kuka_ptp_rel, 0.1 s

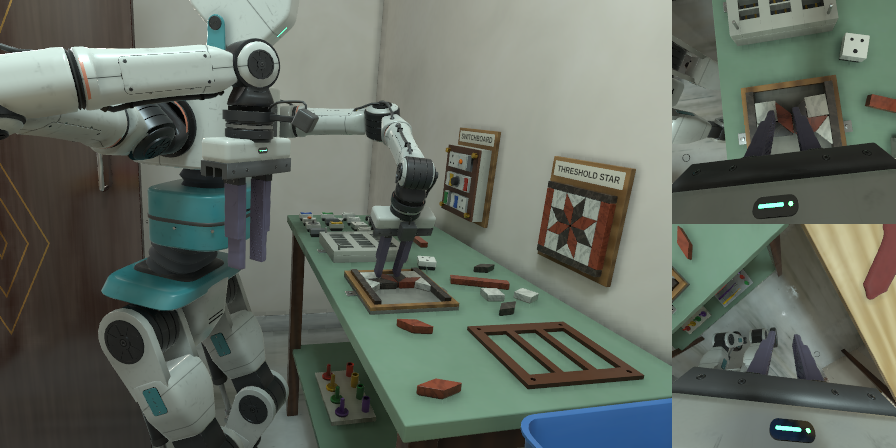R joints 137 82 -117 133 -73 100 65, 300 -330 181, 0 0 -100, -25 -97 0, 33. L joints 95 8 -110 78 103 -95 9, 433 94 41, -20 34 -92, 86 52 0, 33. Torso joints 340. Base. Camera 593 -890 392, -27 93 -25, 95 30 6

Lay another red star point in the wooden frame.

R: PTP_REL {A1 -0.78, A2 -0.77, A3 -0.22, A4 -0.64, A5 -0.51, A6 -0.87, A7 -1.18}
L: PTP_REL {A1 0.17, A2 0.05, A3 0.11, A4 0.03, A5 0.12, A6 -0.17, A7 -0.04}
L: GRIP(41.1)
